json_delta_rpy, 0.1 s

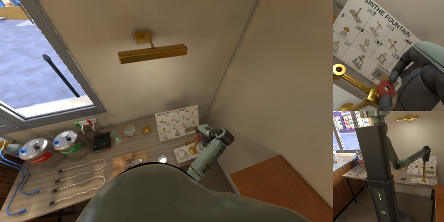R 391 -378 281, 1 1 -100, 100 -1 1, 16, tips 23 31 129, 23 79 131, 8 54 76, -14 52 68. Base. Head -18 50. Camera 103 -24 1042, 61 -20 -77, -31 -95 0

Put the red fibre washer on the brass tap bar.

{"arm": {"position": {"x": -0.5, "y": 0.0, "z": -5.0}, "grip": 0.01}}
